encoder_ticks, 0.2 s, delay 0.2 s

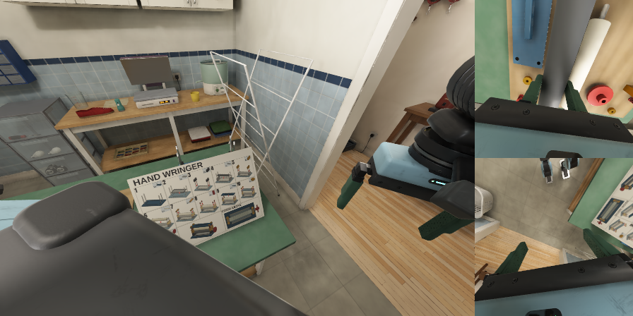R joints 102 29 -62 116 -76 115 -90, 346 -115 1193, 0 0 -100, 0 100 0, 110. L joints 52 107 -114 49 -22 56 -125, -27 851 935, -1 1 -100, -65 -76 0, 44. Torso joints 505. Base. Head 27 40. Camera 106 39 1440, 68 35 -64, 45 -89 0
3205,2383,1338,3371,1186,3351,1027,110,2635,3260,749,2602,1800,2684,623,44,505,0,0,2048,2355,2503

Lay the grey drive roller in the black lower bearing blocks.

3204,2384,1339,3371,1185,3351,1026,110,2622,3275,774,2613,1787,2692,631,32,505,0,0,2048,2355,2502
